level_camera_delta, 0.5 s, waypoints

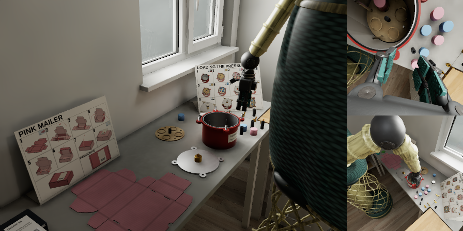R 351 625 1406, -4 100 0, 48 2 88, 48. Base. Camera 810, 0 44 90, 100 0 0

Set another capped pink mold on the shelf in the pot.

R582551525499557497500
